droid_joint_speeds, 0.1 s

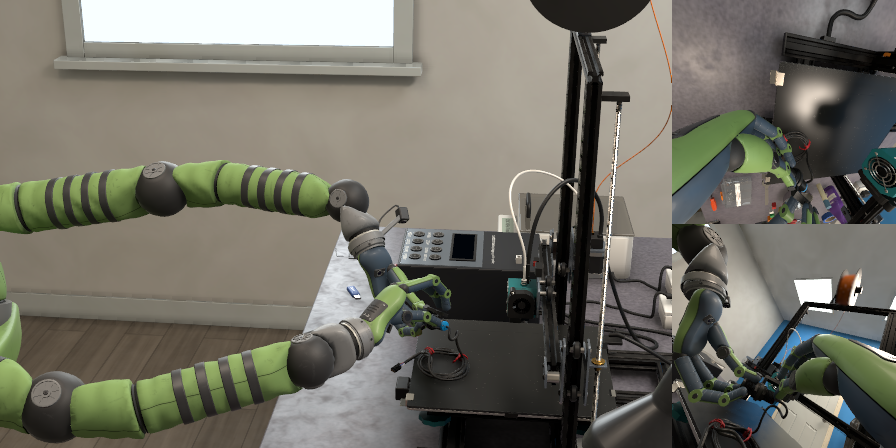R joints 19 96 104 42 -42 26 -83, 981 -47 937, 66 57 -50, 31 40 86, 15, tips 16 46 146, 23 76 144, 6 76 144. L joints 2 75 46 29 143 -53 -40, 964 11 929, 64 -76 -14, 7 -12 99, 10, tips 14 -31 146, 25 -55 143, 6 -58 144. Torso joints 337. Camera 1066 -1643 1732, -14 92 -36, 99 14 -1

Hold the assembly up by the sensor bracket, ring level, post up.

[0.06, 0.00, -0.10, 0.18, -0.04, -0.21, 0.07, 0.88, 0.000, 0.000, 0.000, 0.000, 0.000, 0.000, 0.000, 0.000, 0.000, 0.00, 0.00, 0.00, 0.00, 0.00, 0.00, 0.00, 1.00, 0.000, 0.000, 0.000, 0.000, 0.000, 0.000, 0.000, 0.000, 0.000, 0.000]
